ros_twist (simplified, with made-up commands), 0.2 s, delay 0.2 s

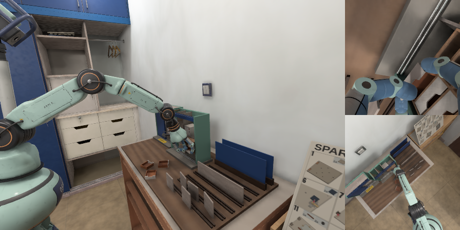R 698 -186 99, 37 -2 -93, 93 -4 37, 38, tips 0 10 127, 31 17 147, -31 16 147. Base. Camera 258 -852 476, 48 85 -21, 86 -51 -8

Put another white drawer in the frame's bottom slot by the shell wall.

twist: {linear: {x: 0.000, y: 0.000, z: 0.000}, angular: {x: 0.00, y: 0.00, z: 0.00}}
gripper: {position: 0.056}
thumb: {thumb_x: 0.000, thumb_y: 0.000, thumb_z: 0.007}
index: {index_x: 0.013, index_y: 0.003, index_z: 0.000}
middle: {middle_x: -0.009, middle_y: 0.008, middle_z: 0.000}
cmd_vel: {linear: {x: 0.000, y: 0.000}, angular: {z: 0.00}}
